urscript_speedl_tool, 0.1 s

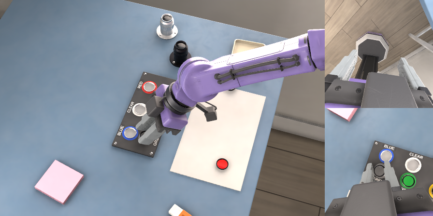R -49 1044 617, -55 83 -10, -19 0 98, 26. L 360 905 366, 0 100 0, -36 0 93, 94. Camera 1077, -1 84 55, 100 1 0

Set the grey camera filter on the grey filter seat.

speedl(in_tool([-0.016, -0.005, 0.011, 0.00, 0.00, 0.00]), a=5) # right
rq_move(195) # right
speedl(in_tool([0.000, 0.000, 0.000, 0.00, 0.00, 0.00]), a=5) # left
rq_move(0) # left
